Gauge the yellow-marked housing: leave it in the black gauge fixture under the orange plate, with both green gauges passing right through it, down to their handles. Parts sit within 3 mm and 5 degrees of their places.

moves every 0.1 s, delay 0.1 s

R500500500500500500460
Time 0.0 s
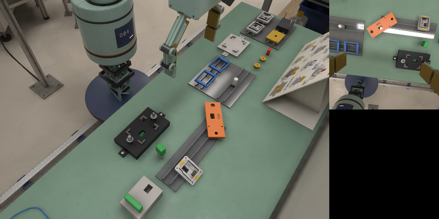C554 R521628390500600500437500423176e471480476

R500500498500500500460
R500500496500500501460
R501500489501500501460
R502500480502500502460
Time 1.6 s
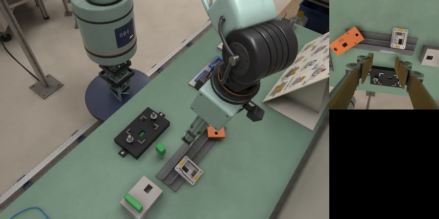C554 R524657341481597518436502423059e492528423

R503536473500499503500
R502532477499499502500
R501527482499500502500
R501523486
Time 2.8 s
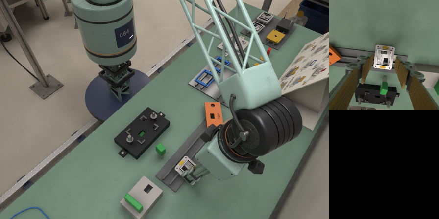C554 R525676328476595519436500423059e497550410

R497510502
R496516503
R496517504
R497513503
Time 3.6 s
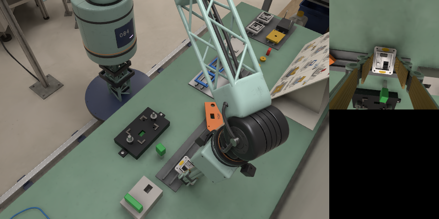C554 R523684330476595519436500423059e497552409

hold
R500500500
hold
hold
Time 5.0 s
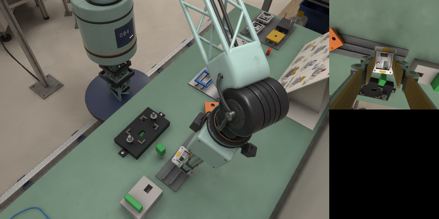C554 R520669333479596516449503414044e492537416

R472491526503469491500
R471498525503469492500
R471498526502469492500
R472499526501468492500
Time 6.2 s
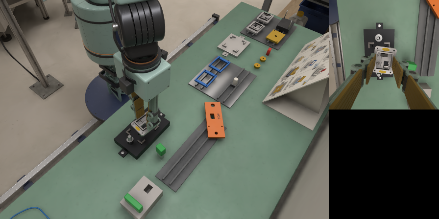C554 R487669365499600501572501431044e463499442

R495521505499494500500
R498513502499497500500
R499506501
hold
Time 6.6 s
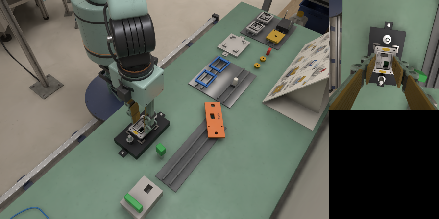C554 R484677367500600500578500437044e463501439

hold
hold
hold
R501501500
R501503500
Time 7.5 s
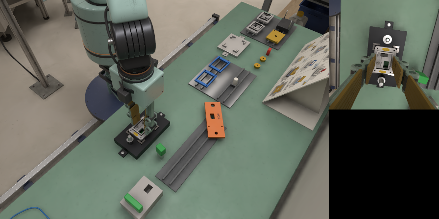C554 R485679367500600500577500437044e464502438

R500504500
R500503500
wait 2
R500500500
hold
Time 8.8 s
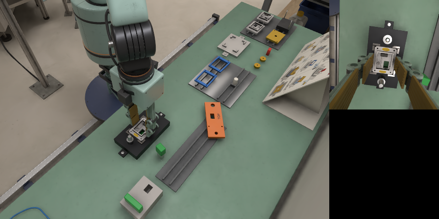C554 R485680367500600500577500437056e464503437

R501492500
R506484501500498500516
R518475504500494500500
R532475507500490501500
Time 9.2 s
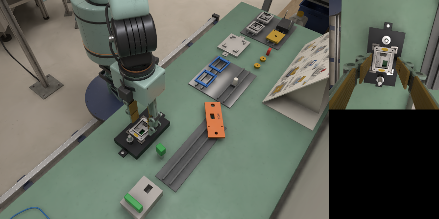C554 R488674367500600500580500440072e465500441

R545484509500486501500
R553496510501484500500
R555501511501482500500
R555501511500482499500
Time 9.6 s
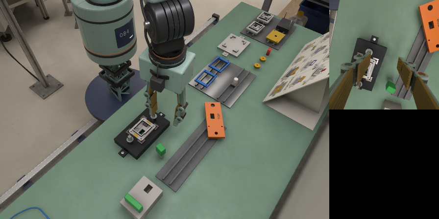C554 R509669371499600500592501460072e476499446

R556501511500483499500
R554501511501483499500
R550501510501484498500
R545501508500486498500
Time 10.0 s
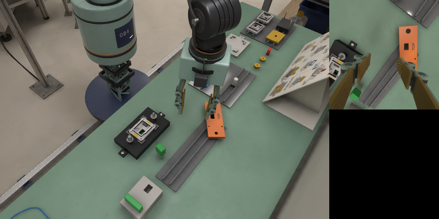C554 R532669375498600500599502484072e489503448

R537502508500489498500
R528505506500491498500
R517512503501494498500
R511516502501497498500
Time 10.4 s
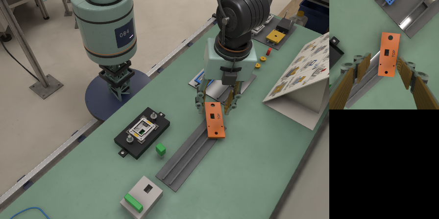C554 R544672378498600500600502498072e497506449

R505514501
R501506501
hold
R500501499
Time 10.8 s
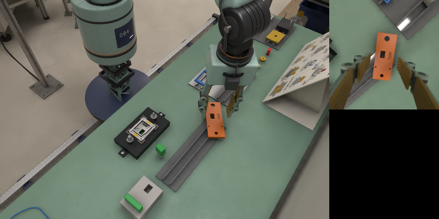C554 R546676378500600500600501498072e498508447

hold
hold
R500505500500499500500
R500511500
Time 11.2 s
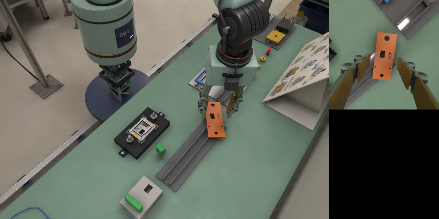C554 R546676378500600500600500499072e498508447

R501518499
R500520500
R500515500
R500508500
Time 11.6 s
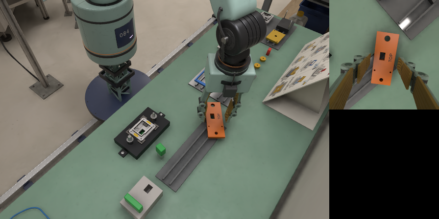C554 R546684378500600501600500499072e500512443

hold
hold
hold
R500500500500500500472
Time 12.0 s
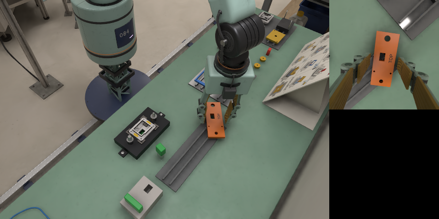C554 R546684378500600500600500499072e501513443

hold
hold
hold
hold
hold
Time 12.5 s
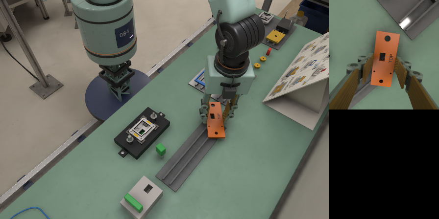C554 R546684378500600500600500499056e501513443

hold
hold
R499493500500501500500
R498485500500504500500
R493471499500512500500
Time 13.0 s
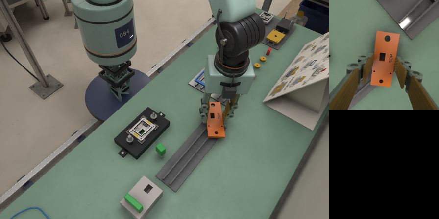C554 R545681378500600500600500497055e500511444

R489462497500521500500
R483465497500530500500
R480477496500536500500
R478490495501539501500
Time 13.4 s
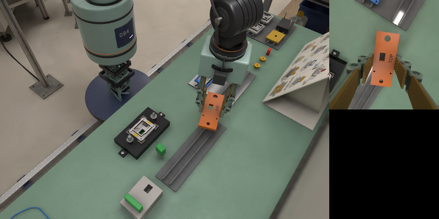C554 R539668377501600499590499456055e492503450

R477496495501538501500
R478500495501538501500
R478500495500539501500
R478499496500539501500
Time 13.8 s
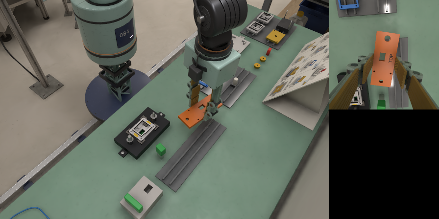C554 R529668375501600501550500413055e486501448

R478499496500538501500
R478499496500538501500
R479499495500539501500
R478499495500539501500
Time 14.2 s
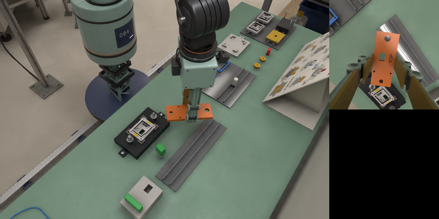C554 R520668373500600500494500400055e481500447

R478499495500538500500
R478499496500538500500
R478500496500538501500
R478500496500539501500
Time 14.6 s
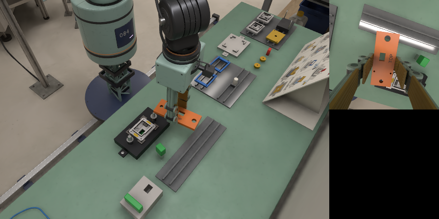C554 R510667371501600500440501420055e476499447

R478500495500539501500
R478499496500539501500
R478499496500538501500
R478499495500538501500
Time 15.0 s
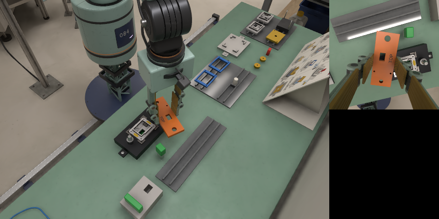C554 R501668370501600500406501467055e471498446

R479499495500539501500
R479499496500538501500
R479499496500536500500
R481499496500533500500
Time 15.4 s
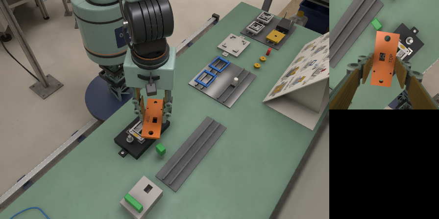C554 R492667368501600500403501523055e465497445

R483500497500529501500
R487500498500523501500
R490500498500518501500
R493504499500512501500
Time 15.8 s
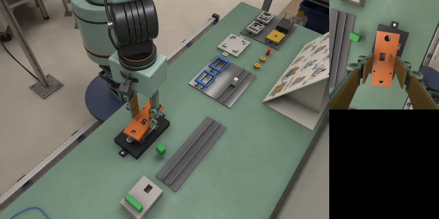C554 R485668367500600500418500557055e462497444

R496509499500507501500
R498510499500503500500
R500507500499502500500
hold
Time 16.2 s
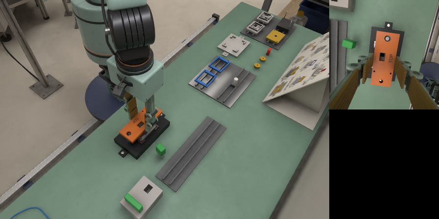C554 R484671366500600500422500563055e462499442

hold
R500499500
hold
R500500500
R500501500
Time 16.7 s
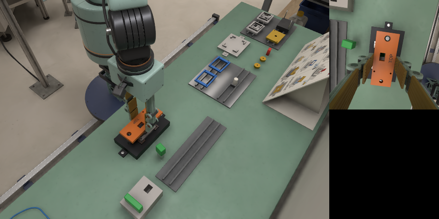C554 R484672366500600499422500563055e463499442

R500503500
R500504500
R500504500
R500504500
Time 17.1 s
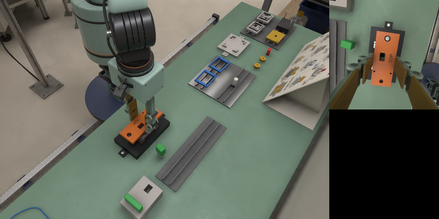C554 R484673366500600499422500563055e463499441

R500504500
R500504500
R500504500
R500504500
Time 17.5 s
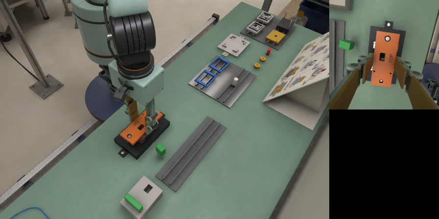C554 R484675366500600499422500563055e463500440

R500503501
R500503501
R500504500
R500504500
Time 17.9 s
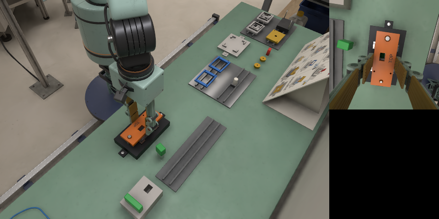C554 R484677366500600499422500563055e464501439

R500503500
hold
hold
R500500500
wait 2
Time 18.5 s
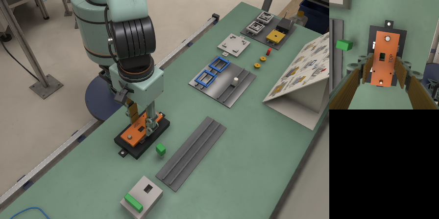C554 R484678366500600499422500563055e464502439

hold
R500500500500500500512
hold
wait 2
R500498500
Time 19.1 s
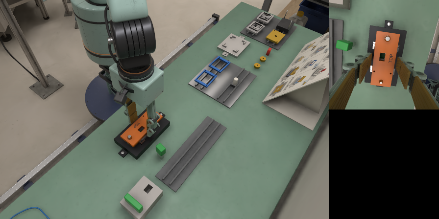C554 R484678366500600499422500563068e464502439

R500492499
R500483494500500500510
R500473482
R499471467
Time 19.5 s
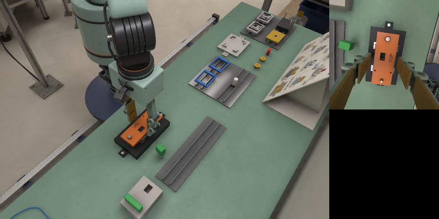C554 R484673365500600499422500563078e462499441

R498481454501500500500
R498494445
R498500442
R499501442
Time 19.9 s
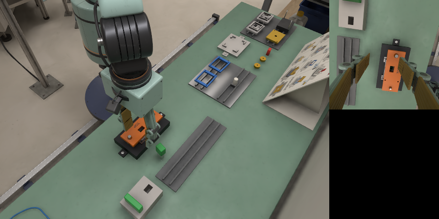C554 R483666345500600501422499563078e461508431

R499501442
R498503444
R498502448
R499501454
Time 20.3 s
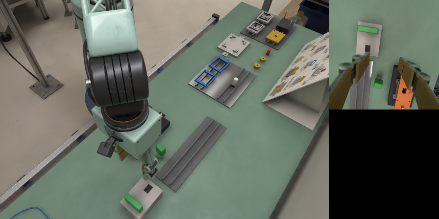C554 R482665321500600502422498563078e461522417

R499502461
R499502470
R499502480
R499501488
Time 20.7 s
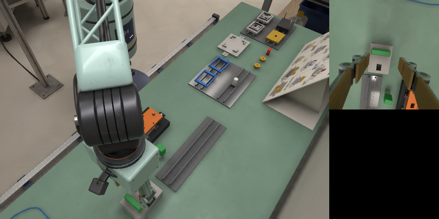C554 R482666306500600502422499563078e461532409

hold
R500501498
hold
hold
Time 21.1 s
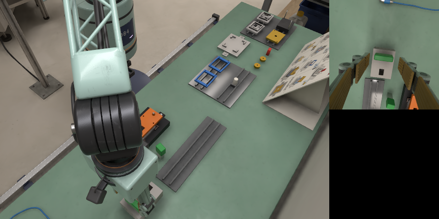C554 R482666304500600500422500563078e460532409

hold
hold
R500506500
R501512501
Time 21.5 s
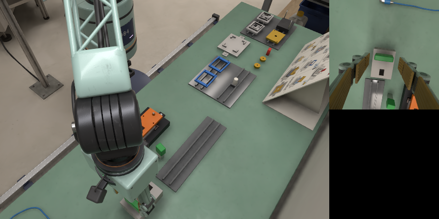C554 R482666304500600500422500563078e460532409

R501520500
R500523500
R500518500
R500510500
